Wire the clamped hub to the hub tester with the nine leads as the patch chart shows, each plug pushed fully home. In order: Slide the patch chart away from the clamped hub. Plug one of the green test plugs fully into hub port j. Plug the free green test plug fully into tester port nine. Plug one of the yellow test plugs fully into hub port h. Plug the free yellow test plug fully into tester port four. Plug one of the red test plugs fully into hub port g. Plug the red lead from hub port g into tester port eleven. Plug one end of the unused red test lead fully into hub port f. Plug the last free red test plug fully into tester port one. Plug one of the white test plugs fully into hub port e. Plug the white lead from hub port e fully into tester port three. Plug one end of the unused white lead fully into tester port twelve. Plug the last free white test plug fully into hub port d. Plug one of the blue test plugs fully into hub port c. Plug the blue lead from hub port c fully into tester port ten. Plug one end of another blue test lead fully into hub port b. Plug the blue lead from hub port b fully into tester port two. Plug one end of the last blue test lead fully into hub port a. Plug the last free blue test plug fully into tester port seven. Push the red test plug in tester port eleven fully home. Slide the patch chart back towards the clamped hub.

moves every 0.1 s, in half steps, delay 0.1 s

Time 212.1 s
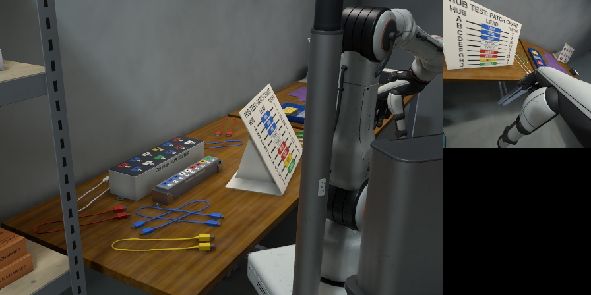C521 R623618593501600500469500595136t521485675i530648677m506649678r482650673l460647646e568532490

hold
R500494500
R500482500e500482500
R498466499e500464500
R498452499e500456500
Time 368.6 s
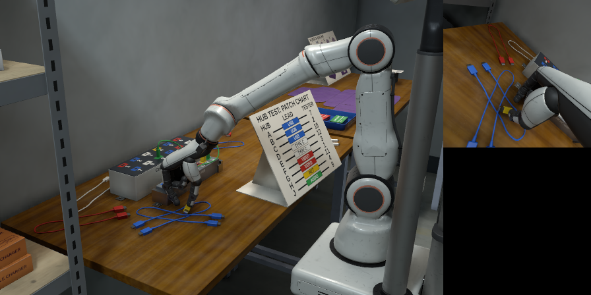C521 R472662567506600498408506540011t521543676i522588678m509562606r486557594l469555584e586545531

R513504498
R512502499t501500501
R508500502t501502500
Rt500503500
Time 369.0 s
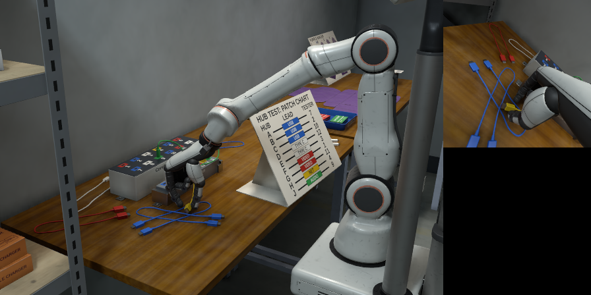C521 R474662567506600498408506540012t521541677i522588678m509562606r486557594l469555584e587545530

Rt500503499
hold
hold
hold
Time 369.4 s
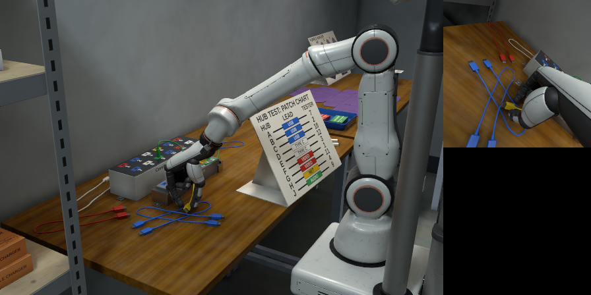C521 R474662567506600498408506540010t522544676i522588678m509562606r486557594l469555584e587545530

R502500499
hold
hold
hold
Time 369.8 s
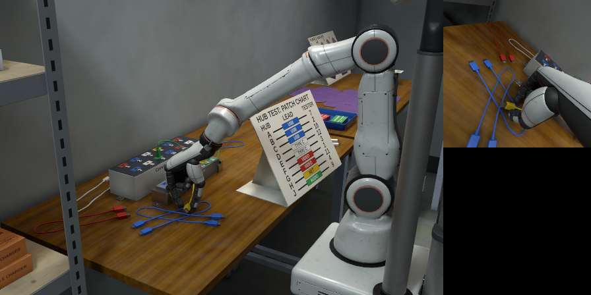C521 R474663567506600498409506540009t521544676i522588678m509562606r486557594l469555584e587545530

R503492501
R503484501
hold
hold
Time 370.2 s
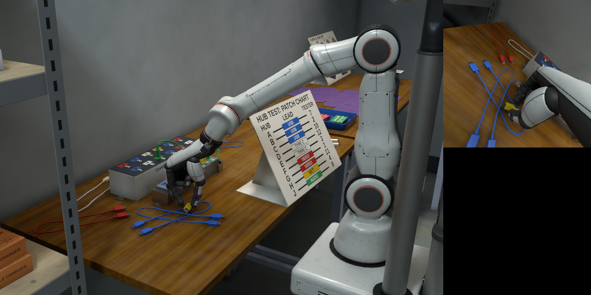C521 R474661567506600498409506540009t521544676i522588678m509562606r486557594l469555584e588545530

hold
hold
hold
R501496502
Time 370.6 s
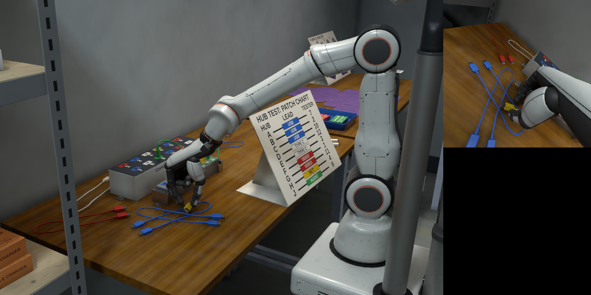C521 R474661567506600498409506540009t521544676i522588678m509562606r486557594l469555584e588545530

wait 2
R502500499
hold
R503498501
R501496502
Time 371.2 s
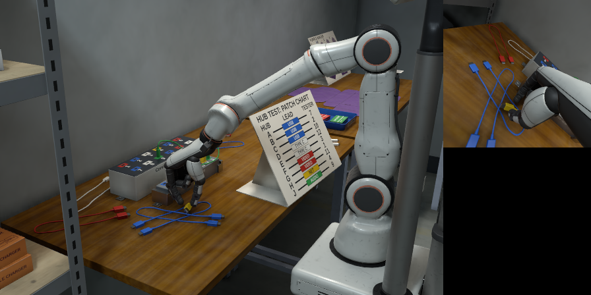C521 R474661567506600498408506540009t521544676i522588678m509562606r486557594l469555584e588545530

R501494502
R500488500
R502482499
R503486501
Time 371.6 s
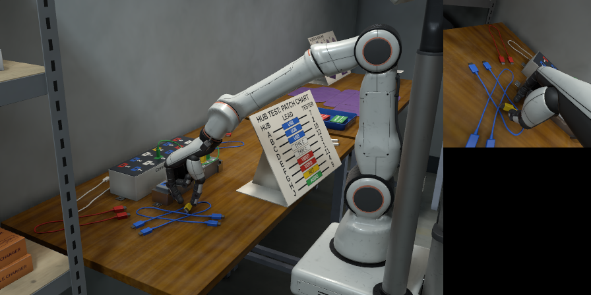C521 R474659567506600498409506540009t521544676i522588678m509562606r486557594l469555584e589545529

hold
hold
hold
R499508496495490489500
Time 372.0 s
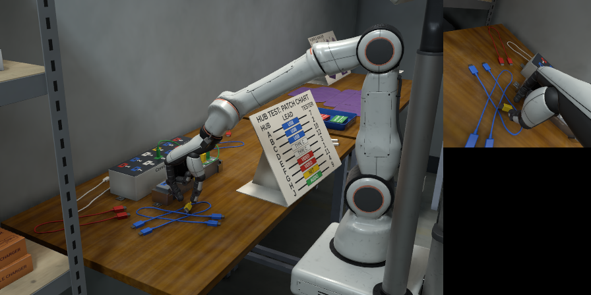C521 R474658567506600498408506540009t521544676i522588678m509562606r486557594l469555584e590545529

R499518491492480481500
R497522492493482486500
R499520496496490493500
R502514499
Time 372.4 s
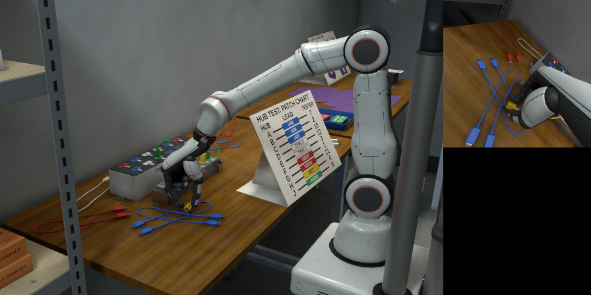C521 R474662565517598495406517529009t521544676i522588678m509562606r486557594l469555584e582546532

R503512501
Ri500502501
hold
hold
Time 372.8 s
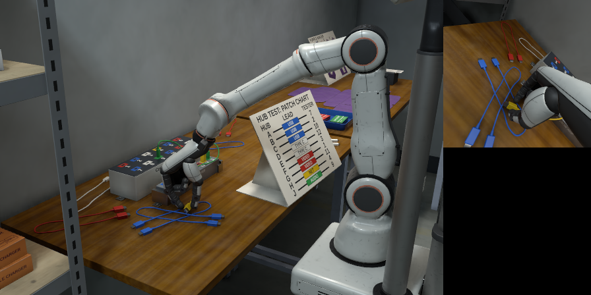C521 R474663565516599495406517529008t521544676i522586677m509562606r486557594l469555584e582546532

Ri499504501
Rt500502500i500501501
Rt500504500i500498501
Rt500504500
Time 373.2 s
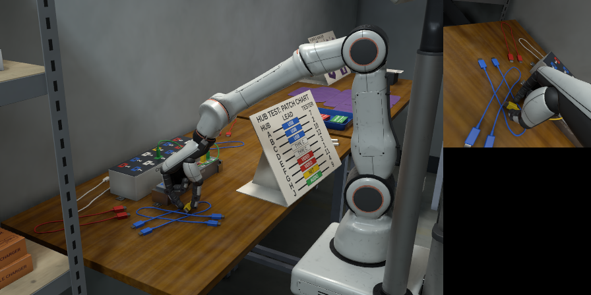C521 R474663565515599495406516529006t522546676i522585678m509562606r486557594l469555584e582546532

Rt500504500i500496500
Rt500504500i501495500
Rt500502499i500497499
Rt500507498i501493498m500500497r500500498l501501498
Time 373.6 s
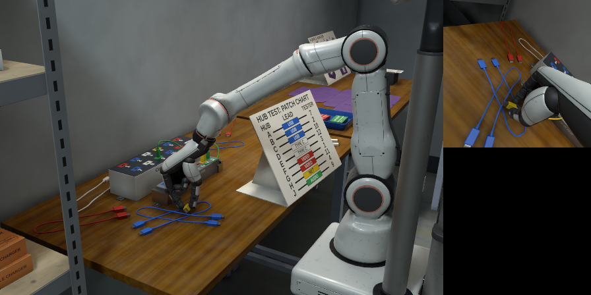C521 R473662565515599495406516529003t522548677i522583678m509562606r486557594l469555584e582546532

Rt500508498i501492498m500500495r500500496l501501497
Rr500500496l501501496
R506510498t500509498i501492498m500500495r500500496l500500496
Rt501510497i502491497m500500496r500500496l500501497
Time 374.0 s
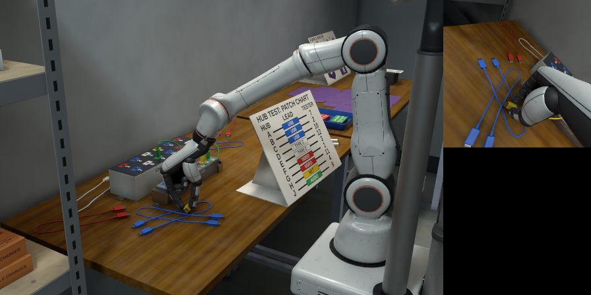C521 R473663565515599495406516529002t521549677i523582678m509562600r486557589l470556580e582546532

Rt501511497i502490497m500500496r500501496l500501497
Rt500509498i501493498m500500496
Ri501492498r500501498
Rt500511497i501491497r499501498l500500499
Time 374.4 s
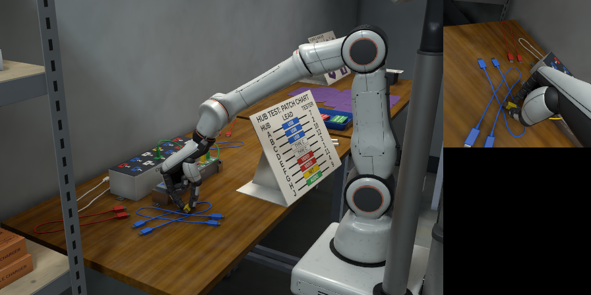C521 R474663565516599495406516529002t521549677i523581678m509563595r486558585l470557577e582546532

Rt501512497i502489497m500500499
Rt501513496i502488496m500500498r499501498l500501498
R506508498t501514496i502487496r500501498
R506504498t501515495i502486495m500500497r500502497l501501498
R506492498t501516495m500501497
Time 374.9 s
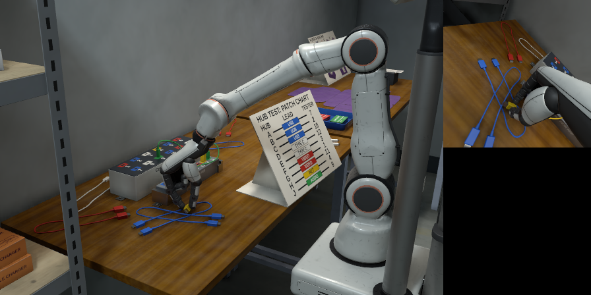C521 R474663565516599495406517529001t521550677i523581678m509563593r486560582l469558575e582546532

R506482498
R503482501t501509497i502491497
Rt500507498i501494498m500499502r500499502l501499501
Rm500499504r500499503l501499503
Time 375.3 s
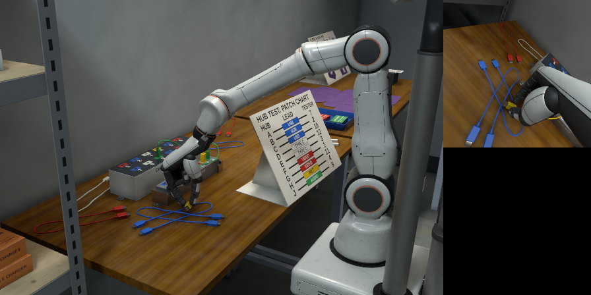C521 R474660565516599495406517529001t521550677i523581678m510564591r486560582l469558574e583546532

Rm500499505r500499504
R502498499
R502494492i501493498l500499502
R500488483m499500501
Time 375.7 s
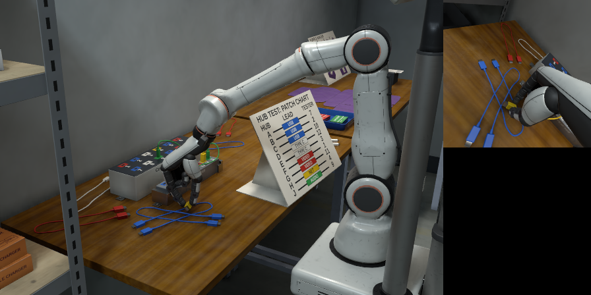C521 R474660564516598494406517529001t521550676i523581678m510563596r486559586l470557577e584546532

R502484470501494504500
R503484462503488512500l501500500
R503490454503482519500
R505498451502478525500
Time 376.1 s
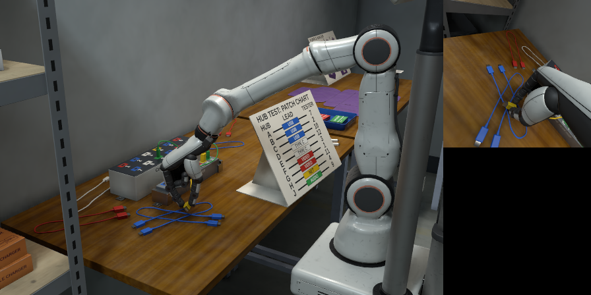C521 R474657557509600498403509521001t521550676i523582678m509563597r486559586l470557578e590545529

R506500455502476525500
R506500462501480523500
R504500466499482520500
R504500471498484518500
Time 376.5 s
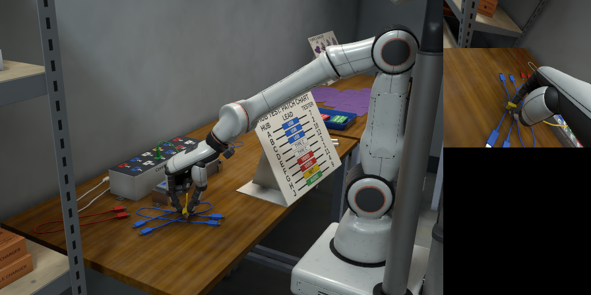C521 R474657548492600500400492505001t521550676i523582678m509563597r486559586l470557578e598545527

R502500474497486517500
R502500474498486516500
R502500474498486516500
R503504476497486514500
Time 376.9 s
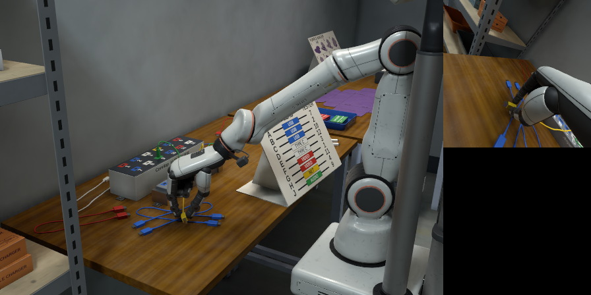C521 R473657542481598499402481494001t521550676i523582678m509563597r486559586l470557578e601545526

R503510479497486514500
R501516490497492509500
R501520497
R500518500498500501500
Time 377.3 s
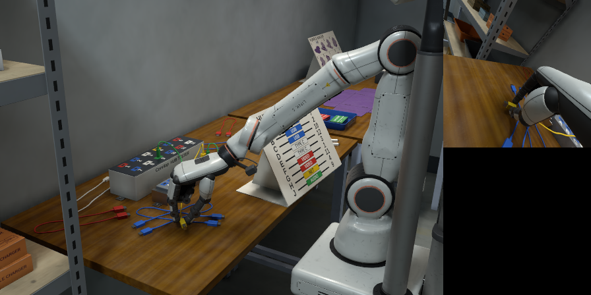C521 R473661539475597496404475489001t521550676i523582678m509563597r486559586l470557578e599545526

R501514502
hold
hold
hold
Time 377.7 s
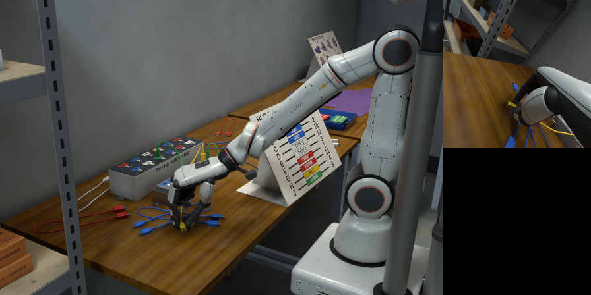C521 R473663539475597496404474489001t521550676i523582678m509563597r486559586l470557578e598545527

hold
Rt501505499i501494498
Rt500502500i500498500
Rt500499500i500501500
Rt500498500i500501500
Rt500497500i500501500
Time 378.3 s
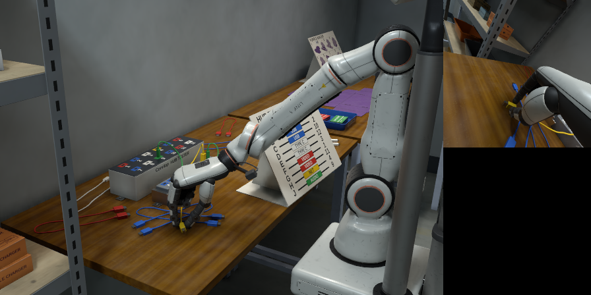C521 R473663539475597496404474489002t521550676i523583679m509563597r486559586l470557578e598545527

Rt500497500i500502500
Rt500493500i499506499m500500501r500500501l500500501
Rt500492500i499507499m500499504r500500503l500500502
Rt500492501i499505500m500498505
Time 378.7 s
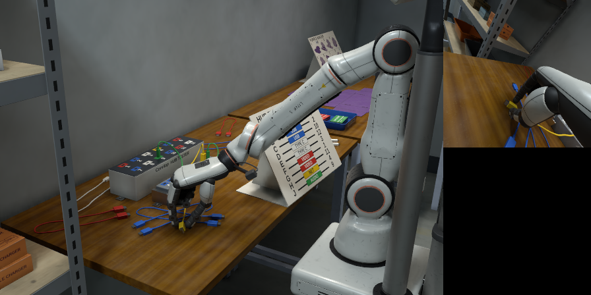C521 R473663539475597496404474489008t521546676i522588678m509563599r486559587l469557579e598545527

Rt500493501i499501500m500499505r500500503l500500502
Rt500494501m500500503r500500503l500500502
Rt500494501m500501503r500500503l500500502
R503500501t500494501l501500502
Rt500494502i501500500m499500502r500499502l501500502
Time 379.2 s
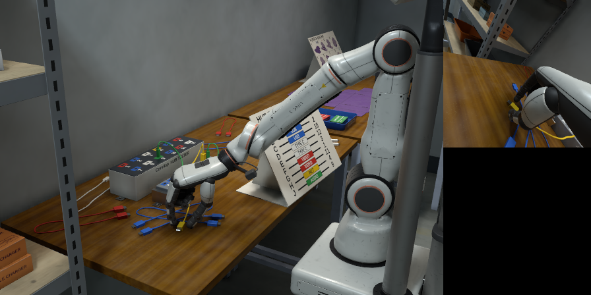C521 R473662539475597496404474489011t521544676i522589678m509562604r486559591l469557582e598545527

Rm499500501l501499502
hold
Rr500499501
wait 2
R501494502t500501500i500499500
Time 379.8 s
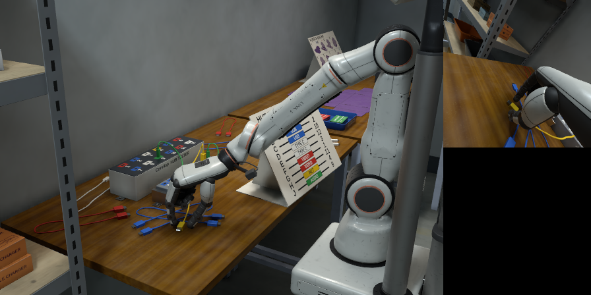C521 R473662539475597496404474489012t521543677i523589678m508562605r486557594l470556584e598545527

R501484502502500499500t501506499i501495499m499500498r500500498l500500498
R501484502503502493500t501511497i502491497m499500495r500500496l501500496
R498488504501504487500t501512497i502490497r500500496l501501496
R496492505502506484500t499497501i499504501m499500502r500500502l500500502
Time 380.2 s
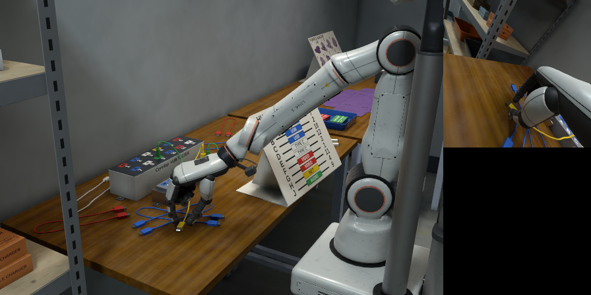C521 R473660539478598497403478489001t522550675i525582676m507562602r486557591l470556581e600545526

R496492508502506484500t499493502i499508503m499500503r500500503l500500503
R496492508503506486500m500500503
R497492509503510486500m500500502r500500501l500500501
R498494511501516487500i501501500m500500501
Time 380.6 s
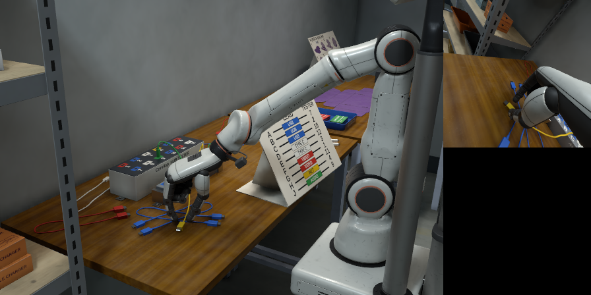C521 R473659541489599499401489494009t521545676i524588678m507562605r486557593l470556584e598545527

R497496514499522488500
R496496515501524490500
R496494515502522492500
R496494519501524490500
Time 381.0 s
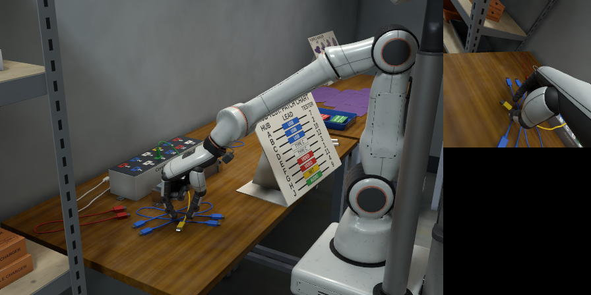C521 R472658543497600500401497510009t521545676i525588678m507562605r486557593l469556584e596545528

R495494525498530487500
R494494523499526488500
R497496514
R501500504502504499500
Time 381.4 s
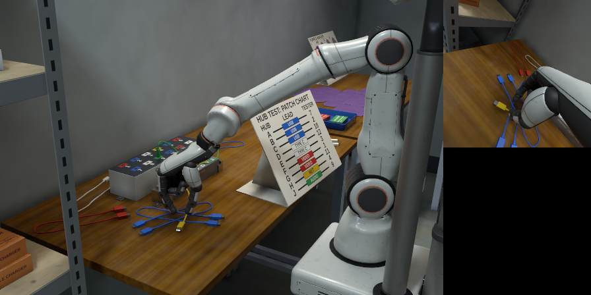C521 R471657547505600498404505528009t521545676i525588678m507562605r486557593l469556584e592545528

hold
hold
R503498501
hold
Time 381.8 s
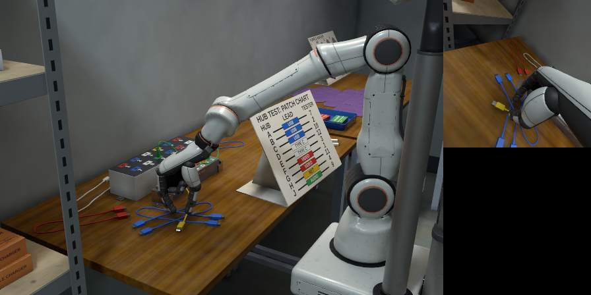C521 R471657548505600499404505528009t521545676i525588678m507562605r486557593l469556584e592545528

hold
hold
R501498502
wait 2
R503498501i499501500
R502500499
R497506492501510502500
R493514486501522502500
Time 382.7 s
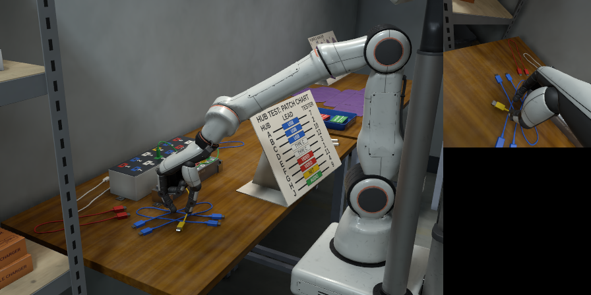C521 R471657547505600499405505531009t521545676i525589678m507562605r486557593l469556584e592545528

R489516481502526503500
R490516482502524503500
R495516489499514503500
R499514496499506503500
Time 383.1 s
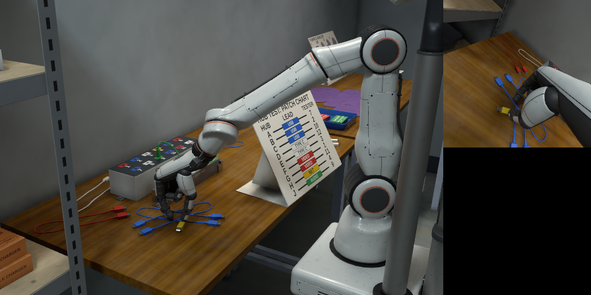C521 R468661543503600499411503546009t521545676i525589678m507562605r486557593l469556584e588545528

R503508501
Ri501500500
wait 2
R506504501
R510504501t501499501
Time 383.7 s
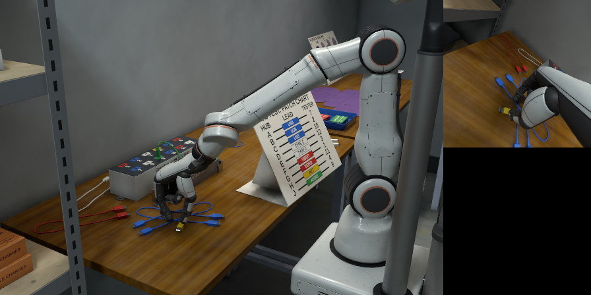C521 R468661543502600499412502547009t521545676i526588678m507562605r486557593l469556584e589545528

R512504499t501498501i499500500
R512504499
R513504498t500496501
R513504498t501495501
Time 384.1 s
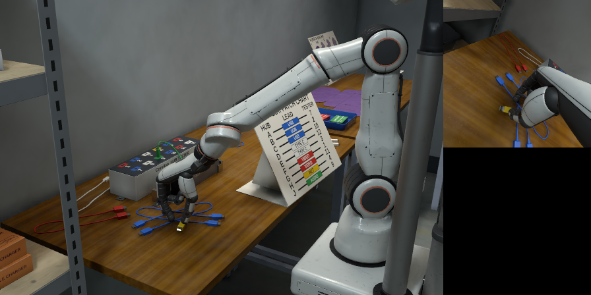C521 R470661543502600499412502547007t521546676i525588678m507562605r486557593l469556584e590545528

hold
R504504502t501497501
hold
hold
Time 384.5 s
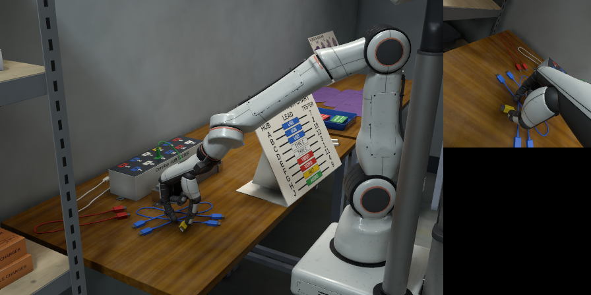C521 R471662543502600499412502547013t521541677i525588678m507562605r486557593l469556584e591545528

Rt500502499
Ri503496500
hold
Ri503496500
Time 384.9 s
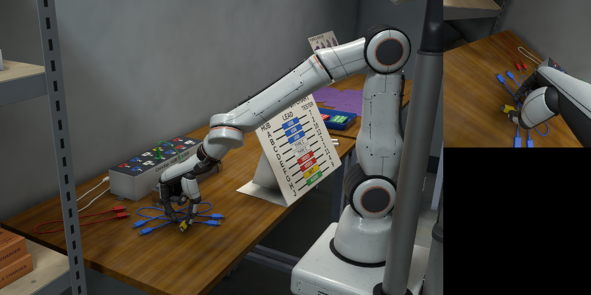C521 R471662543502600499412502547011t521542677i527586678m507562605r486557593l469556584e591545528

Ri502496500
Ri502496500
Ri502496500m501500500
Ri500496500
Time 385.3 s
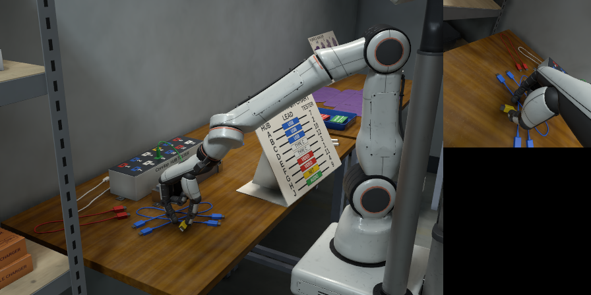C521 R471662543502600499412502547008t521542677i530581678m507562605r486557593l469556584e591545528

Ri500496499
Ri499497500
Ri500499500
hold
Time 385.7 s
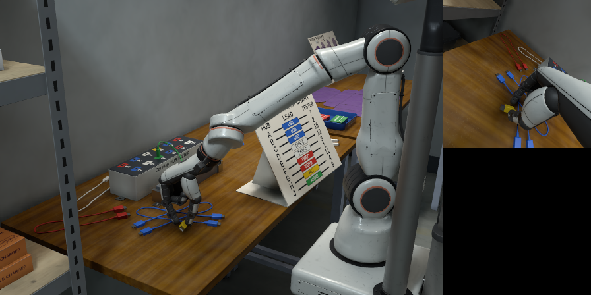C521 R471662543502600499412502547006t521542677i530577678m508562605r486557593l469556584e591545528

hold
R503502501499500496500
R503506501497500492500
R503508501496500493500
R504508502496500493500
